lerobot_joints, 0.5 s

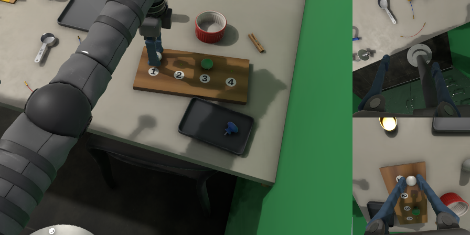R joints 74 -14 16 27 117 124 29, 722 -116 44, 0 0 -100, 92 40 0, 31. L joints 103 37 -86 118 -114 117 -155, 414 110 198, 0 0 -100, -33 -94 0, 124. Camera 275 -446 710, 41 24 -88, 51 -86 0
{"right_j1.pos": 74.0, "right_j2.pos": -14.2, "right_j3.pos": 16.3, "right_j4.pos": 26.9, "right_j5.pos": 116.9, "right_j6.pos": 124.0, "right_j7.pos": 29.0, "right_grip.pos": 25, "left_j1.pos": 103.3, "left_j2.pos": 36.6, "left_j3.pos": -86.2, "left_j4.pos": 118.5, "left_j5.pos": -114.1, "left_j6.pos": 116.9, "left_j7.pos": -155.5, "left_grip.pos": 100}

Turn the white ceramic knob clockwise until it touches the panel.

{"right_j1.pos": 74.4, "right_j2.pos": -14.8, "right_j3.pos": 19.4, "right_j4.pos": 26.1, "right_j5.pos": 114.4, "right_j6.pos": 122.8, "right_j7.pos": 99.3, "right_grip.pos": 21, "left_j1.pos": 103.3, "left_j2.pos": 36.6, "left_j3.pos": -86.2, "left_j4.pos": 118.4, "left_j5.pos": -114.1, "left_j6.pos": 116.9, "left_j7.pos": -155.5, "left_grip.pos": 100}
